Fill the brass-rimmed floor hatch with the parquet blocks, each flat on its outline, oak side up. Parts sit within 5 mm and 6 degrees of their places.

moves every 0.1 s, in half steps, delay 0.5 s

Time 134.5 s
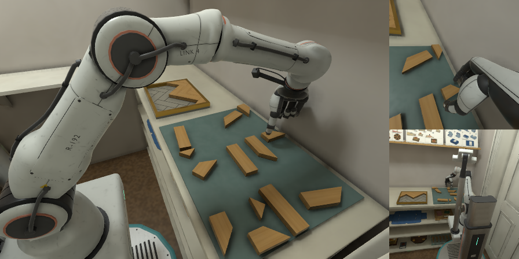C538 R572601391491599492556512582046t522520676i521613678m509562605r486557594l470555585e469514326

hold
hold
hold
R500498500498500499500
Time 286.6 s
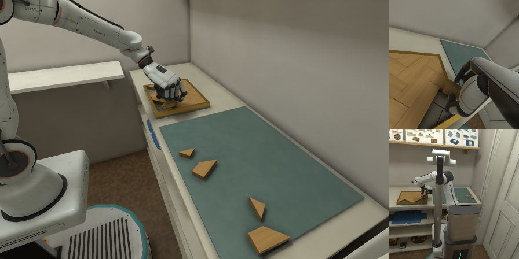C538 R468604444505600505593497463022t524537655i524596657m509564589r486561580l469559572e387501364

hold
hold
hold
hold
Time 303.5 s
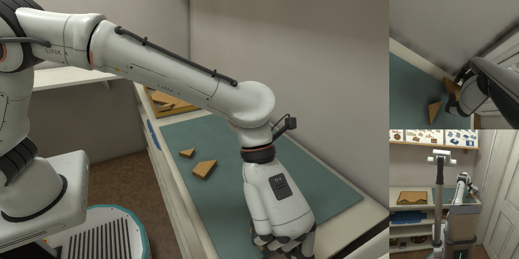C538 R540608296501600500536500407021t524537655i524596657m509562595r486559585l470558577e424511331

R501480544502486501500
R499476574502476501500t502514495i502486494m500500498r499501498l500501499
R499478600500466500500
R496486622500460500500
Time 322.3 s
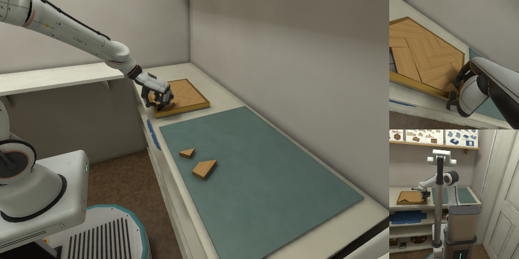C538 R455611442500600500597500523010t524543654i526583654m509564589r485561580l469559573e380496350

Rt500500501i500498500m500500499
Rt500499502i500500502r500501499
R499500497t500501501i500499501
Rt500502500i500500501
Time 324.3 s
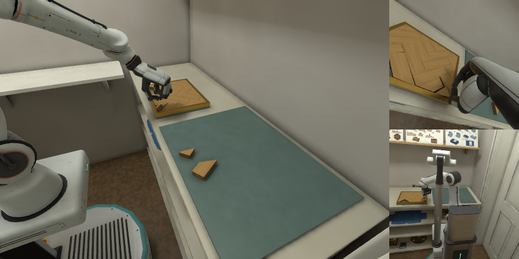C538 R457600439500600499597501523000t525557653i527574655m509564589r486561579l468559572e377495344

Rt500499500i500501500m500501498r500501499l500501499
R501498492t500498500i500502500m500500501r500499501l501499501
R506498481t500492501i499509501m500499508r500499504
R513498464t500485502i498516501m500498510r500495511l501497506
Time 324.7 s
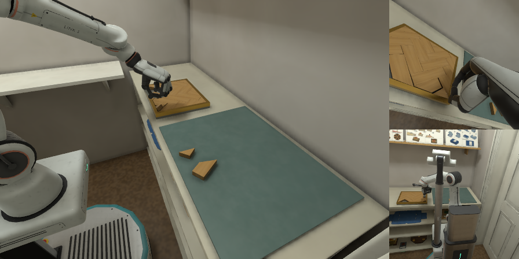C538 R457598439500600499597501523000t524558654i527573655m509564589r486561579l468559572e377494344

R521498446t500484501i498517501m499498515r500497510l501496511
R526498435t500490500m499498511l501497510
R527498431503500499500m500500508r500500503
R522498438r500500503l501500503
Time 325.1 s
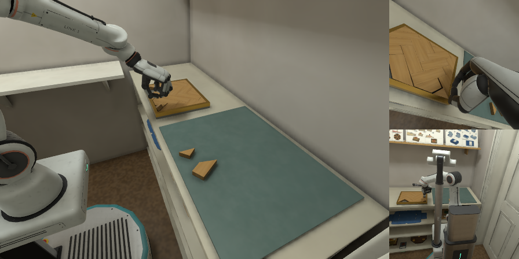C538 R457598438500600499597501523000t524556654i527576656m509565588r486561579l468560571e377494343

R517498451m500500501r500500503
R510500472t500501500i500499500r500500503
R505500489r500499502
hold
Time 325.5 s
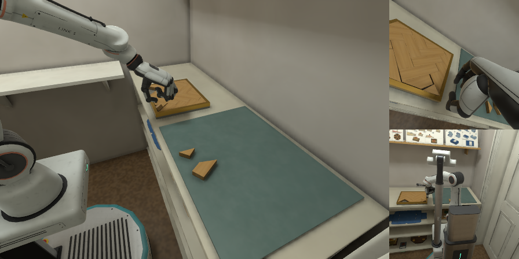C538 R462598427499600500597501523017t524540655i525594657m509562604r486558589l469555582e373494336

hold
hold
hold
hold
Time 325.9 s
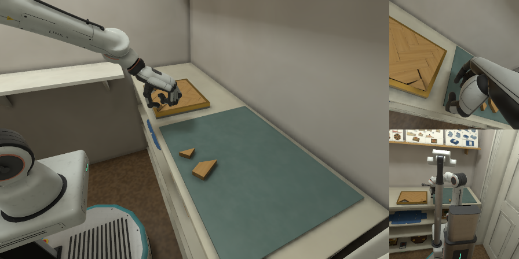C538 R465598418500600501597500523017t524539655i525594657m509562606r486558593l470555584e371494333

R502498496
hold
hold
hold
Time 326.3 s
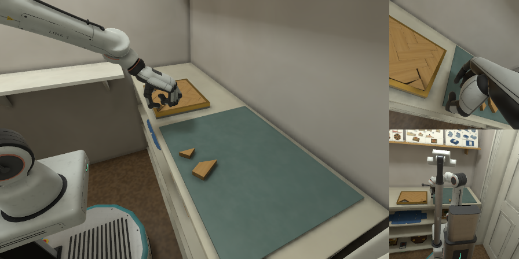C538 R466598418500600500597500523016t524540655i525593657m509562605r486557594l470555584e371494333

R490504513497500492500
R478508530493500482500
R469512548488498473500
R464514559486498468500
R460516568483498462500
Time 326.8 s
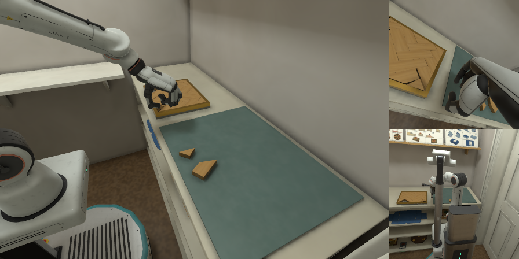C538 R466598418500600500597500523016t524540655i525593657m509562605r486557594l470555584e371494333

R454518578482496455500
R455522574483496458500
R464526559487498468500
R479524534493498482500
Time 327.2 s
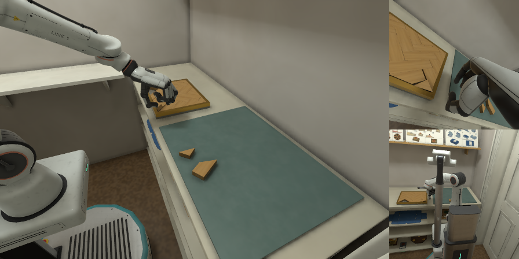C538 R461600427518598492596484524016t524540655i525593657m509562605r486557594l470555584e374494338

R493518512
R500510500500500500500
hold
R499500497500500500500
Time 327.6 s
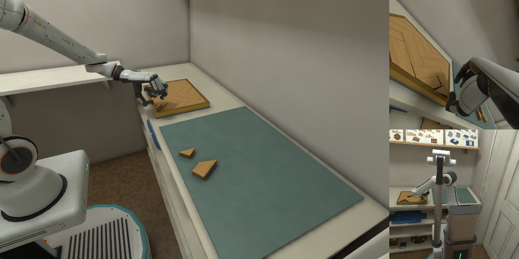C538 R453604441546587482587460529016t524540655i525593657m509562605r486557594l470555584e377497358

R499498497
hold
R501500498
R503502497
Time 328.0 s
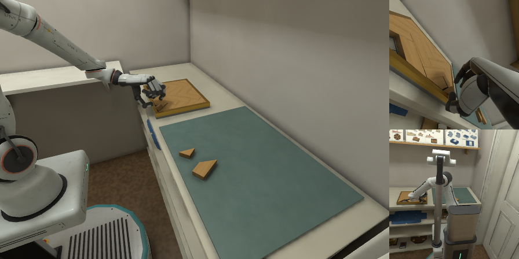C538 R453607443549585481586458530016t524540655i525593657m509562605r486557594l470555584e377499362

R506506496
R506510496
R508512497
R506510496
R506508496
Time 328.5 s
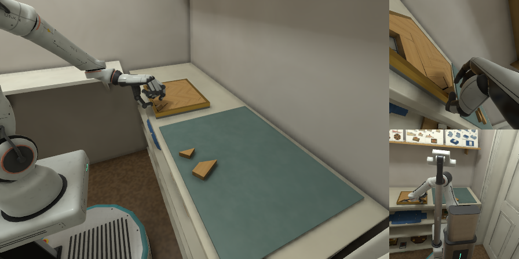C538 R453607443549585481586458530016t524540655i525593657m509562605r486557594l470555584e377499362

R504506495i500499499
R504506495
R504506495
Rt500502501i500495500
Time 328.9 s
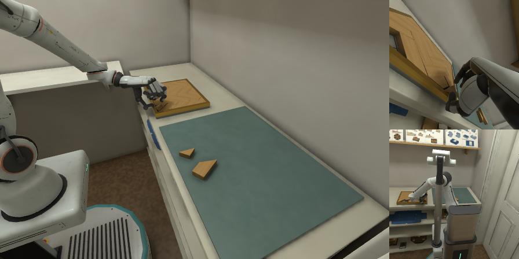C538 R454609443549585481586458530016t524540655i525593657m509562605r486557594l470555584e378499364

Rt500502501
Rt500502501i500495500
Rt501502501i501495500
Ri500499500
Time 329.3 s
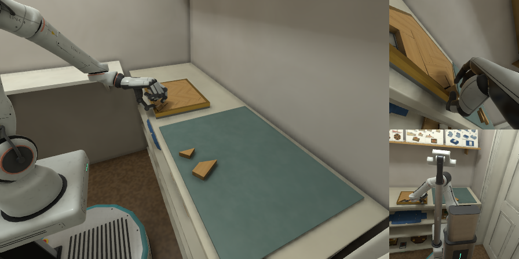C538 R455610443548585481586458530014t524542653i525593656m509562605r486557594l470555584e378499364

Rt501502501
Rt501503501i500500499
hold
Rt500502501
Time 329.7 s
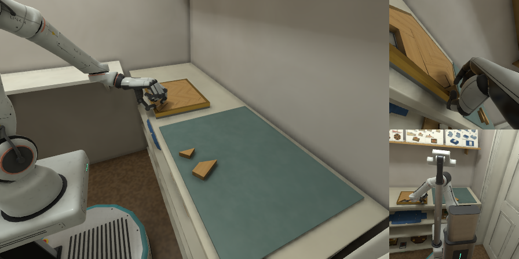C538 R455610443548585481586458530008t524545653i525588657m509561605r486557594l470555584e378499364

Rt500502501
Rt500502501
Rt500502501i500499500
Rt500502501
hold
Rt500502500
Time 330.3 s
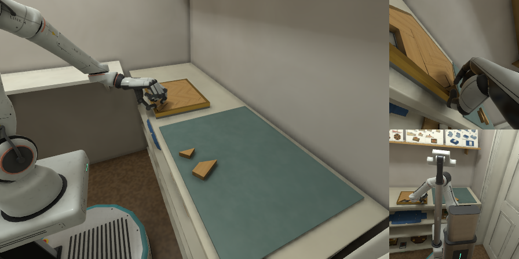C538 R455610443549585481586458530006t524549654i525589657m509562605r486557594l470555584e378499364

hold
hold
Rt500501501
hold
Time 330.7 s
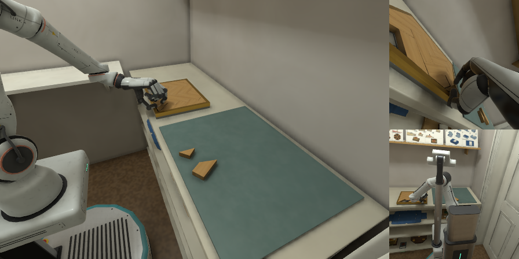C538 R455610443549585481586458530003t524551654i525590657m509562605r486557594l470555584e378499364

Rt500501501
Rt500502500
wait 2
Rt500501501
hold
Rt500501501
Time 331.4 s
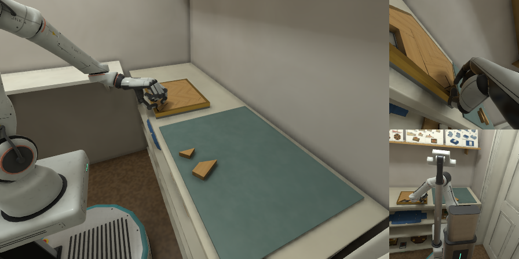C538 R455610443549585481586458530000t524554654i525590657m509562605r486557594l470555584e378499364

Rt500502500
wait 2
Rt500501501
hold
Rt500501501
Rt500502500
hold
Rt500498500i500497499
Rt501502498i501493497m500500497r500501498l500500498
Rt502506496i502489495m500499495r500500496l501501496
Rt502508496i502489495r500500496
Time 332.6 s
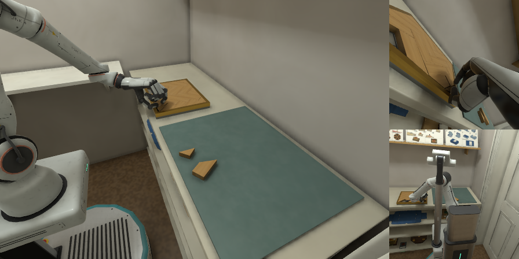C538 R455610443549585481586458530000t524558654i525590658m509562605r486557594l470555584e378499364

Ri502491496m500500495r500500496l501501496
R500498496t500503499i501492497m500500495r500500496l501501497
R499494497501500503500t500502500r500500496l501501497
R499490497503500508500t500503500i501492497m500500496r500501496l500501497
R502488496506500516500m500500496r500501496l500501497
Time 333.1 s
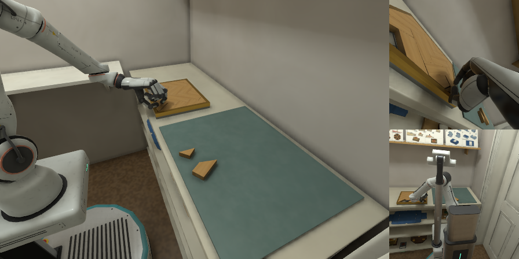C538 R455610443549585481586458530000t525562651i526586655m509561602r486557591l470556581e378499364

R504488495511500526500t500504499i501493497m500500496r499501496l500501497
R506490496514500534500i501493497m500501497r499501496l500501497
R507490499517500538500t499495504i500499502m500501513r500499511l500497510
R507492499516500539500i500498502
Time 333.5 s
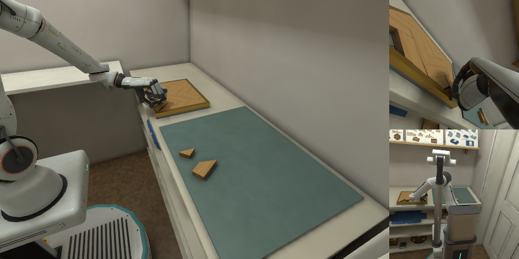C538 R455609443548586481586459530000t526565650i526582655m509561596r486557586l470557577e378499362

R508492497517500538500i500497501
R505490498513500530500i500495500
R503492497509500519500i501495500
R501496498i501497499
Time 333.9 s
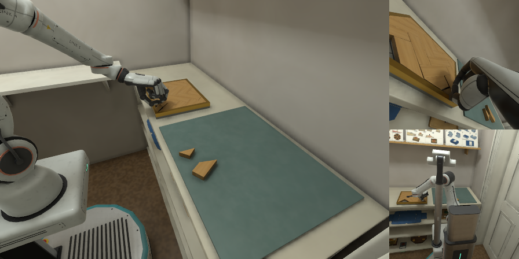C538 R455608443525596489594478526000t525564652i526581655m509561594r486558584l469557576e379496354

Rt500503499i501497498m500500498r500500498l501501498
Rm500500496r500500496l501501496
R501490498m500499495r500500496
R501480498m500500497r500500497
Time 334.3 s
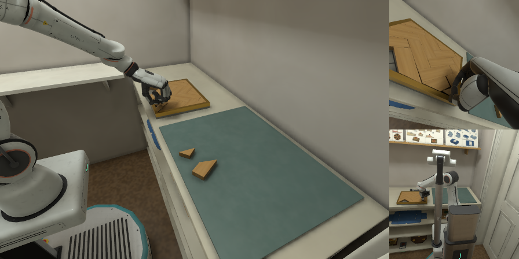C538 R455607443503600498597497525000t525560655i526578658m509562605r486557594l469555585e379496350

R502468490t500499499i500500499m500500498l500500499
R507462479t500491501i499507499m500500502r500500501l500500501
R514468462501500503500t500483502i498513500m500500503r500500503l500500503
R521482446t500482500i498514500
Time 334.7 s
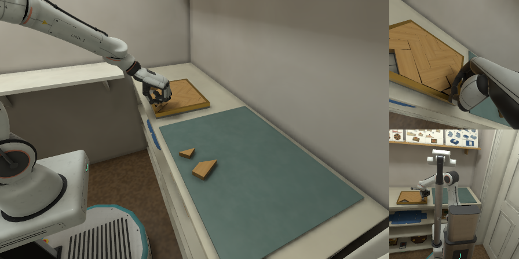C538 R455607443503600499597498525000t525560655i527578657m509562602r486557591l470556582e379495349

R526492435501500503500m499500503r500500503l500500502
R526494435501500503500t499495500l500499502
R521496446t500499500
R515496461
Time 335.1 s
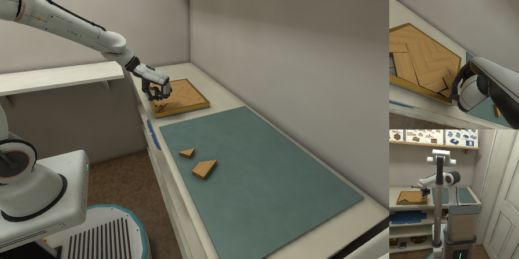C538 R456600441503600499597498525000t525555655i526581656m509561601r486557590l470556581e377494344

R508496475500500500500
hold
hold
hold
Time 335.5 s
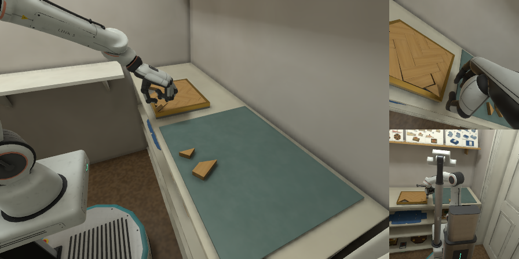C538 R462599427500600500597500525016t524540655i524593656m508561605r486557593l470555585e373494337

R497500503497496497500t499494500i499505500
R493502506497490492500t499493500i499506500
R488502512492482488500
R486502518489476485500
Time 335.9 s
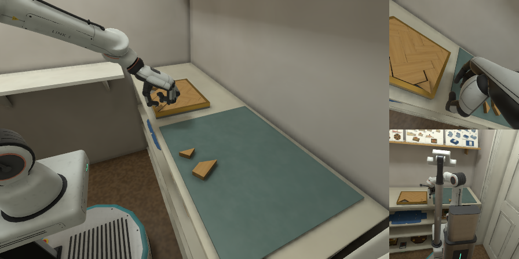C538 R463598423500600500597500526016t524540655i524593656m508561605r486557594l470555585e372494335

R482504523486470481500
R479504524483466478500
R479504524481466479500
R479506524480466481500
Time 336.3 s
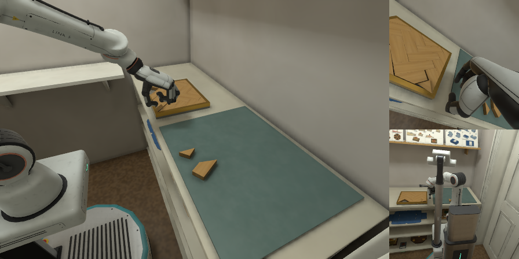C538 R462599424504600498595497531024t524535655i524598657m508561605r486557594l470555585e372494335

R480506526480466481500
R480506526477466482500
R479508524477468483500
R479506524476468485500
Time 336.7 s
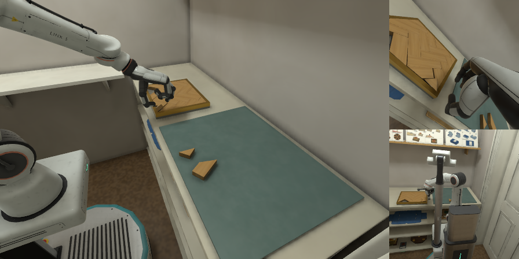C538 R459599430523597488582488555025t523534655i524599657m508561605r486557594l470555585e372494335

R482506521475472487500
R486506518479478489500
R490512513484484491500
R492518508489488495500
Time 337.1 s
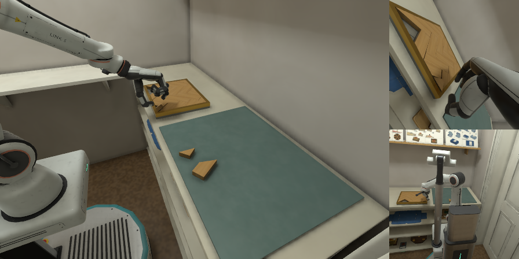C538 R456601435538590480566488574025t523534655i524599657m508561605r486557594l470555585e373494338

R495516502494494498500
R498512499
hold
hold
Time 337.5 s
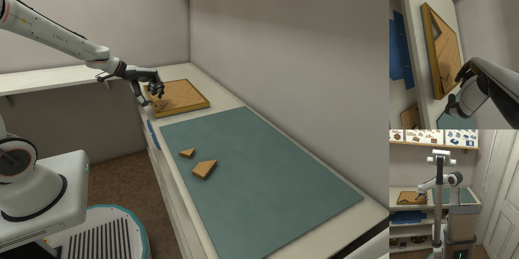C538 R453602439552581473550497587025t523534655i524599657m508561605r486557594l470555585e375494343

hold
hold
hold
R503502497
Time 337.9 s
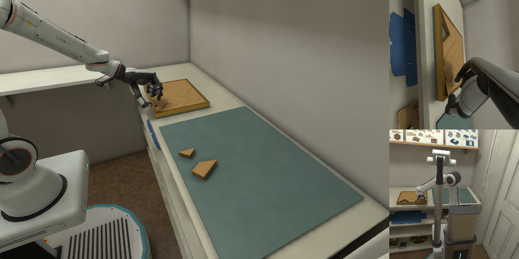C538 R452605440554579472546500589025t523534655i524599657m508561605r486557594l470555585e375495345

R506504496
R507508494
R508510492
R509510493
R509508495
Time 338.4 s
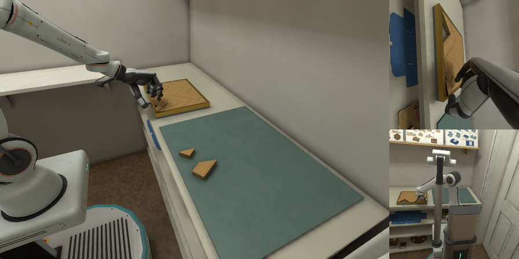C538 R453606440554579472546500589025t523534655i524599657m508561605r486557594l470555585e375495345

R506506496
R504504495
R502502496
hold
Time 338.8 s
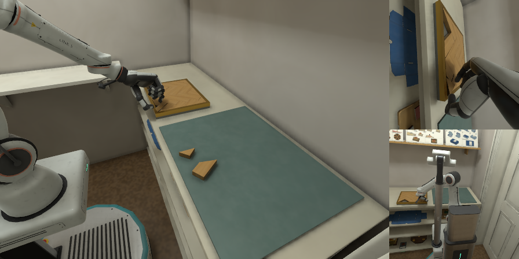C538 R454608439554579472546500589025t523534655i524599657m508561605r486557594l470555585e376495346

R499500497
Rt501506500i501497500
Rt501508500i501495500
hold
